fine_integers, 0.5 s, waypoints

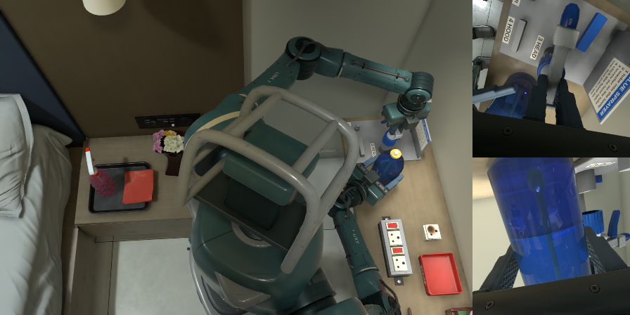R 497 125 886, 95 25 -20, -25 97 0, 74. L 556 204 940, 0 0 -100, 99 -17 0, 12. Base. Camera -89 -228 2110, 15 41 -90, 92 -40 -3
49737,12476,88603,-2224,17606,1875,7441,55558,20444,93956,-24023,-20220,71,1173,0,0,0

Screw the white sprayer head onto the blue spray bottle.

49755,12479,88505,-2236,17629,1869,6800,54370,18936,103829,-13087,-28502,85,0,-24,-3,4
